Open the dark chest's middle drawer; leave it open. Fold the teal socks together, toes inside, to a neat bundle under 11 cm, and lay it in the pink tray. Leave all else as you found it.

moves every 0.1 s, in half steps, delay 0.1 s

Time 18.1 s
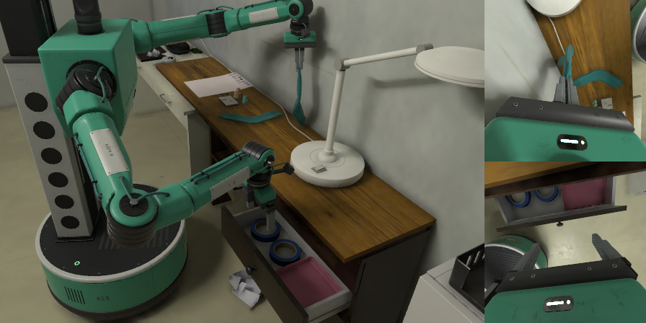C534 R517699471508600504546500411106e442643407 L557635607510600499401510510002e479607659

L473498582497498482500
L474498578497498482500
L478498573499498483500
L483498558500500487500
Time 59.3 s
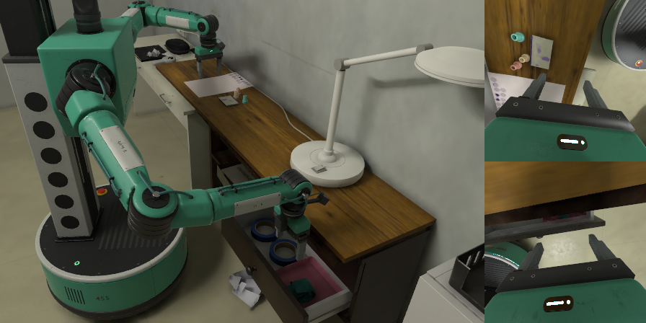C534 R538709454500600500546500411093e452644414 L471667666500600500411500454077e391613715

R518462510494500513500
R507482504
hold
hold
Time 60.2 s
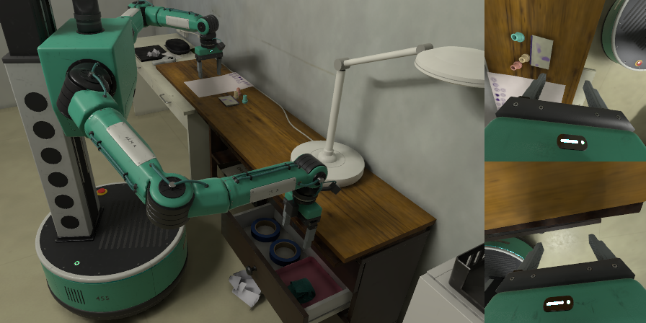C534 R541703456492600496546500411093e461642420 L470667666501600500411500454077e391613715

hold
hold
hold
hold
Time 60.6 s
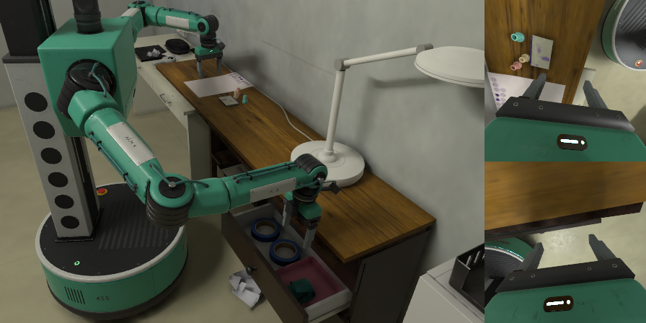C534 R541703456492600496546500411093e461642420 L470667666500600500411500454077e391613715

hold
hold
hold
hold
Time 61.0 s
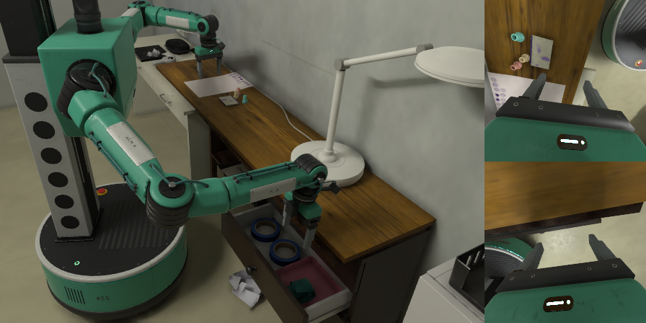C534 R541703456492600496546500411093e461642420 L470667666500600500411500454077e391613715

done
